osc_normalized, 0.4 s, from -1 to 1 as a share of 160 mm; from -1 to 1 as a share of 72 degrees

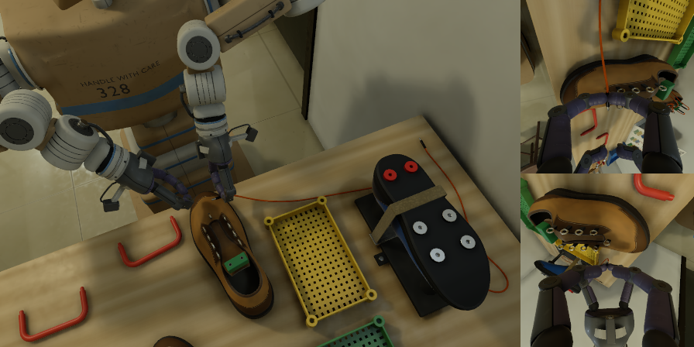R 447 0 135, 32 56 -76, -89 -8 -44, 13, tips 0 -15 130, 0 14 130. L 460 63 94, 51 -18 -84, 86 10 50, 0, tips 0 9 129, 0 -8 130. Base. Camera 803 30 794, -45 16 -88, 42 91 -5

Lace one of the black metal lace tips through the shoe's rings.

[0.000, 0.015, 0.000, -0.004, 0.001, 0.000, 0.80, 0.000, 0.000, 0.000, 0.000, 0.000, 0.000, 0.000, 0.014, -0.001, -0.004, 0.000, 0.000, 1.00, 0.000, 0.000, 0.000, 0.000, 0.000, 0.000, 0.000, 0.005, 0.000]
